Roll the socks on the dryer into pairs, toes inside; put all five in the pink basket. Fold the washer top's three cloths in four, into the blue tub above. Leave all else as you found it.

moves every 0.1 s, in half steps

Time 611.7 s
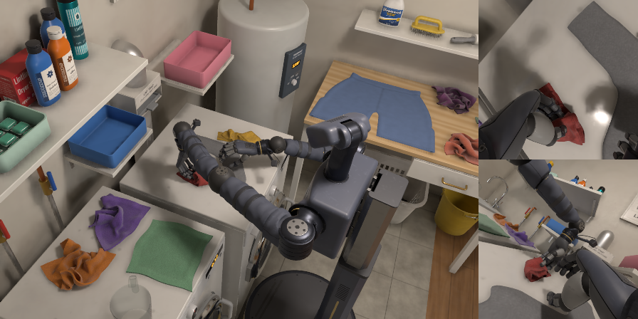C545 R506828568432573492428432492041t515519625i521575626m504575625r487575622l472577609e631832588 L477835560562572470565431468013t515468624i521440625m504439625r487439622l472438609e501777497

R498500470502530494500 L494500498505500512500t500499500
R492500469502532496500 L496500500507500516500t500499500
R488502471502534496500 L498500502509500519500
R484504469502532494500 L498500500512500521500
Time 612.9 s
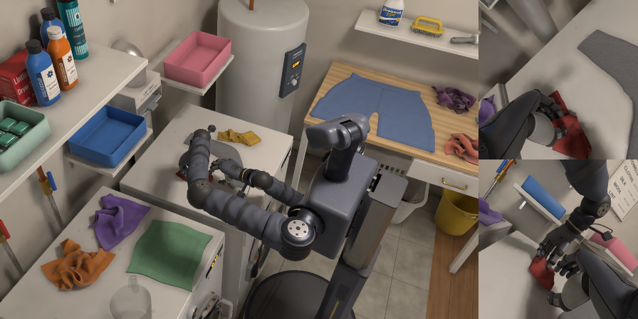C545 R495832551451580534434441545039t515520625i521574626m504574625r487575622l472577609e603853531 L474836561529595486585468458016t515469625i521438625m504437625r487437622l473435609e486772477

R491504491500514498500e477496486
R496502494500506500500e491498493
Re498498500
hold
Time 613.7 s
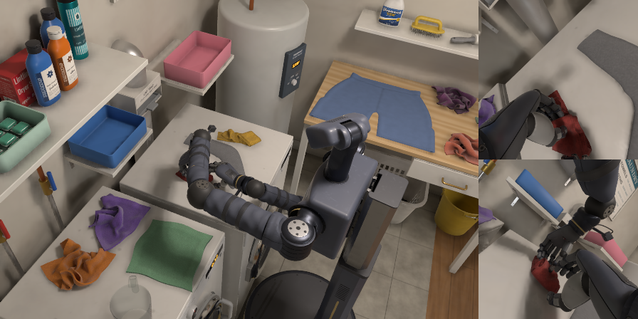C545 R490834550450576542442435549041t515519625i521575626m504575625r487575622l472577609e599853532 L474836561529595486585468458016t515469625i521438625m504437625r487437622l473435609e485772477

R464516499511510513500t500499500i500501500m500501500r500501500l500501500e478496532 L500498500
R472510504e476494530 L496488500
R482504507500502498500t500498500i500502500m500502500r500502500l500502500e478494524 L490478503498500498500t500501500i500499500r500499500l500499500
R489502509493500492500e479494520 L482468503
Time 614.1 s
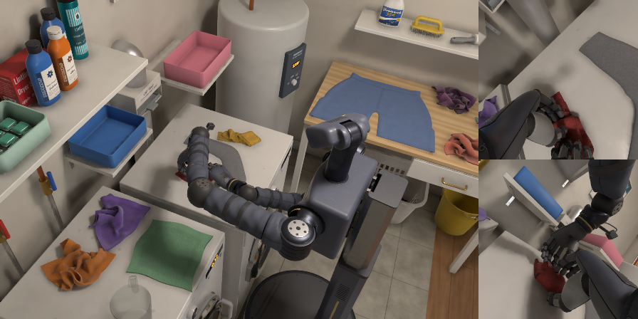C545 R485836551450573546446432549043t515518625i521576626m504576626r487577622l472579609e594851538 L472833562530594485585467458017t515469625i521437625m504437625r487437622l473435609e486771477

R491502511491500491500t501500500i500500499m500499500r501500500l501500500e477492520 L478462504498500498500t500502500i500498500m500498500r500498500l500498500
R489502513487500487500i500499500m500499500r500499500e472490524 L474456502500502500500l500499500
R489504511485500483500t500501500r500497500l500497500e464486529 L474454502502506502500t500502500i500498500r500498500l500498500
R491504509483500481500t500506499i500497500m500499500r500494500l500494500e462484531 L470456498502512504500
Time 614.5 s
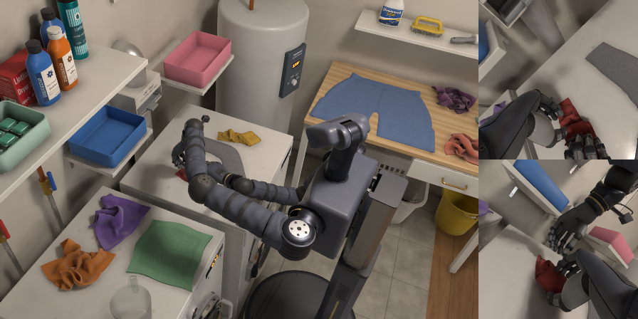C545 R483837553458583538439444556041t515519625i521576626m504576625r487575622l472577609e587849543 L467823562528595485583468455021t514471625i521435625m504435625r487435622l473433609e486767478

R490504507485498483500t500510498i500495499m500498499r500494500l500494500e466482531 L467456494505516508500t501502500i500498500m500498500r500498500l500498500
R492504507t501512498i499493499m500496499e480486528 L471462490507518510500
R496502504500500500500t501509498r500497500l500497500e494492525 L477468486507520510500t500502500i500498500m500498500r500498500l500498500
R498502502506502506500t500506499i500496500m500497500r500497500l500497500e502496524 L487478481507524510500
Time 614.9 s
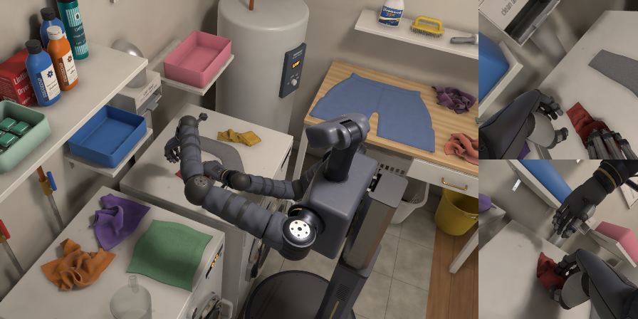C545 R481838554462586534436449558024t516531622i520569625m504572625r487569622l472571609e583846549 L460815559519597485578476442025t515473625i521433625m504433625r487433622l473431609e484763473

R496502502509500509500t500504500i500496500m500497500r500497500l500497500 L490486477509526511500t500502500i500498500m500498500r500498500l500498500
R496502502509500509500t500503500m500497500r500497500l500497500 L492492473511526513500
R498502500507500508500t500504500i500496500m500496500r500497500l500497500e507500512 L494494470513528513500t500502500i500498500m500498500r500498500l500498500e477498434
R500500500504500506500t500504499i500496499r500497500l500497500 L496494468515528511500e479502433
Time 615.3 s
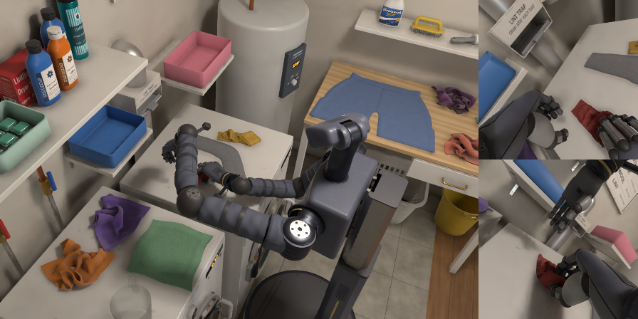C545 R481838555457581539440442554017t516535622i521565625m504568625r487565622l472568609e584846553 L458814553507599491565489425028t515475625i521431625m504431625r487431622l473429609e479763460

R500500502502500504500t500504499i500496499m500497500r500497500l500497500 L496496468515528511500t500502500i500498500m500498500r500498500l500498500e483508429
Rt500504499i500496499m500497500r500497500l500497500 L498498468515530511500i500499500r500499500e487512429
L498498468517530509500t500502500i500499500m501498500r500499500l500498500
Rm500498500r500498500l500498500 L496496468517528507500i500499500r500499500
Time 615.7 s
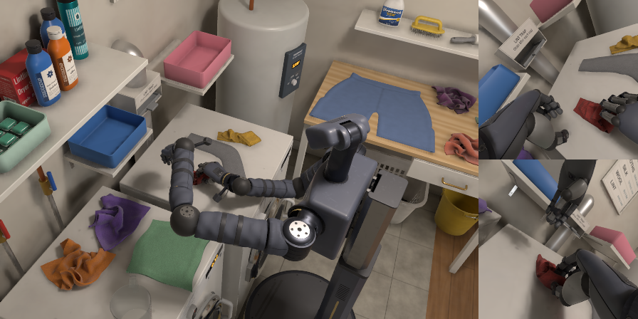C545 R481838555456581540440441554011t516538622i521562624m504565625r487562622l472564609e584847553 L457813547498600503547504412032t515477625i521430625m504429625r487429622l473427609e476765445

R500498500t500503500i500497500m500498500r500498500l500498500 L496498468517528507500t500502500i500498500m500498500r500498500
L498498468519528507500m500499500l500499500
Rt500503499r500498500l500498500 L498502468518528505500m500499500l500499500
Rt500504499i500496499m500498499r500498500l500498500 L498502470518530505500
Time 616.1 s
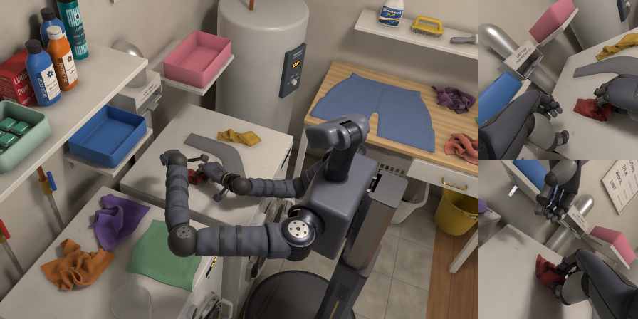C545 R481838555456581540440441554009t515539622i521561625m504563625r487560622l472562609e584847553 L457813540495598518526518405035t515478625i521428625m504428625r487427622l473426609e476771431

Rr500498500 L498504470518530505500t500501500i500499500m500499500r500499500l500499500
Rm500498500 L498506470518528503500
R500500500t501504499i500496499l500499500 L500508470518528501500t500501500l500499500
Rm500498500r500499500 L500512470518530501500
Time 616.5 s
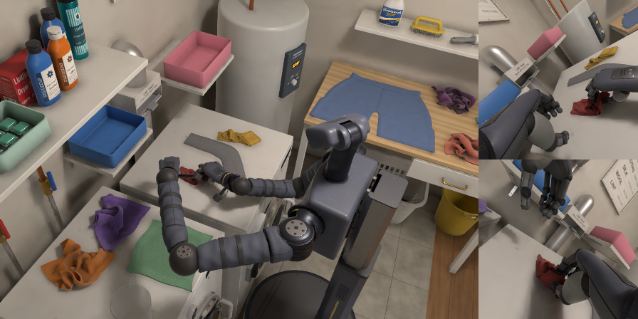C545 R481838555456581540440441554007t516539622i521561625m504562625r488558622l472560609e584847553 L457814534499595532504532405037t515479624i521427625m504427625r487427622l472425609e477778420

Rl500499500 L500516470520530501500t500501500i500499500m500499500r500499500l500499500e512544471
Rt500504499i500495499r500499500 L502518470520530499500
Rt500505499 L502520470518528499500
Rm500498500r500499500l500499500 L502522470518528497500
